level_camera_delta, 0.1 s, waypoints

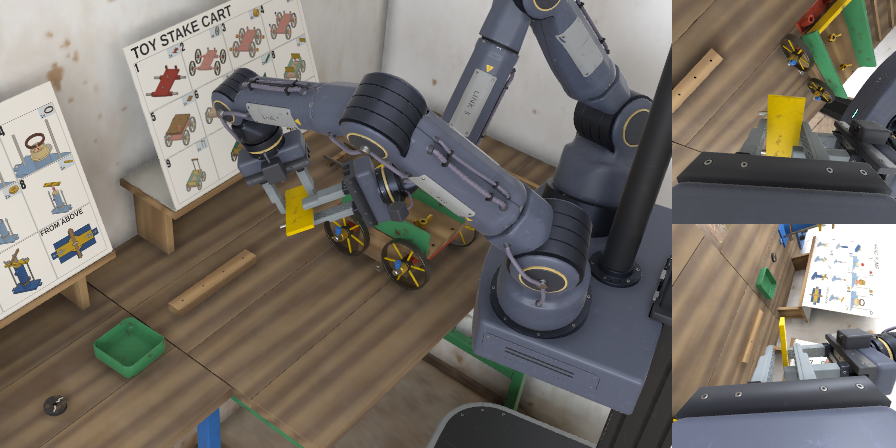R 18 941 1170, -90 43 -5, -43 -90 -2, 26. L -11 943 1199, 42 91 2, 91 -42 5, 47. Base. Camera 1967, 4 64 77, 100 -6 0

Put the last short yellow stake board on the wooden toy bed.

R492504500500500500500 L500500500500501501490 B500500500
